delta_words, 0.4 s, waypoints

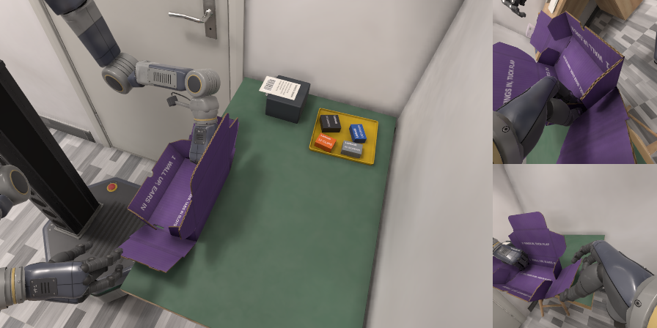R -260 638 244, 41 62 67, 91 -24 -33, 42, tips 15 -5 125, 21 74 125, 6 30 75, -12 76 122, -15 27 76. L -80 765 541, 31 95 -2, 32 -9 94, 0, tips 16 -37 124, 21 -50 126, 4 -49 124, -11 -46 121, -27 -48 108. Base. Camera 1605, 2 81 59, 100 -2 0

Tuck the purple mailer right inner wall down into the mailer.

R left 20 down 51 near 9 tipaway 2 ccw 3 tipright 13 open 2t500500500i500500500m500505493r500500500l499501493 L down 8 tipaway 0t501469485i498519491m500502500r500503498l499500500 B500500500
